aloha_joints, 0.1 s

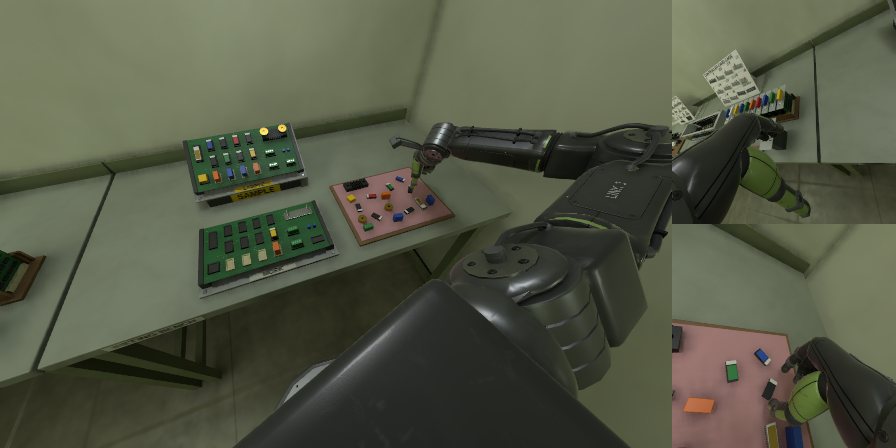R joints 42 95 -59 100 54 -57 74, 397 -596 46, -1 2 -100, 62 -78 -2, 26, tips 15 19 124, 15 75 125, 6 43 74, -10 41 66, -21 39 60. L joints 66 73 -33 116 71 -98 42, 437 379 263, -1 0 -100, -98 -20 1, 96, tips 15 12 123, 21 -106 124, 4 -106 125, -13 -107 122, -28 -104 102. Torso joints 373. Base. Head -36 51. Camera 82 -46 524, 51 -38 -77, -59 -80 0
[1.157, 1.282, -0.572, 2.019, 1.236, -1.717, 0.741, 1.00, 0.015, 0.012, 0.123, 0.021, -0.106, 0.124, 0.004, -0.106, 0.125, -0.013, -0.107, 0.122, -0.028, -0.104, 0.102, 0.732, 1.651, -1.035, 1.744, 0.946, -0.994, 1.292, 0.27, 0.015, 0.019, 0.124, 0.015, 0.075, 0.125, 0.006, 0.043, 0.074, -0.010, 0.041, 0.066, -0.021, 0.039, 0.060, 0.373, 0.000, 0.000, 0.000, -0.637, 0.884]

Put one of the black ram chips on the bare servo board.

[1.157, 1.282, -0.572, 2.019, 1.236, -1.718, 0.741, 1.00, 0.015, 0.012, 0.123, 0.021, -0.106, 0.124, 0.004, -0.106, 0.125, -0.013, -0.107, 0.122, -0.028, -0.104, 0.102, 0.709, 1.632, -1.056, 1.743, 0.889, -0.983, 1.356, 0.27, 0.015, 0.019, 0.124, 0.015, 0.074, 0.125, 0.006, 0.044, 0.073, -0.010, 0.041, 0.066, -0.022, 0.039, 0.060, 0.373, 0.000, 0.000, 0.000, -0.636, 0.884]
